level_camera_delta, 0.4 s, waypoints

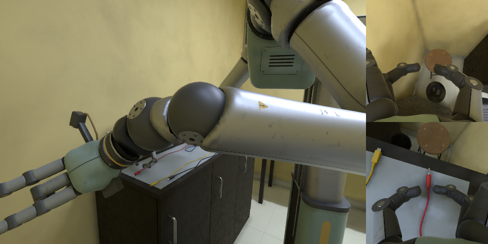R -191 377 833, -29 80 -52, -95 -15 29, 19, tips 0 -19 129, 23 103 129, 0 18 131, -23 103 129. L -222 198 322, -78 59 19, 38 20 90, 22, tips 0 21 129, 23 -100 132, 0 -19 131, -23 -100 132. Base. Camera 1270, 0 20 98, 100 -1 0

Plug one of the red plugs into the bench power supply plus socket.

R495529506500512500501t500500500i500499500r500499500 L500500500500500500499t500500500i500497497m500500500r500497497 B500500500
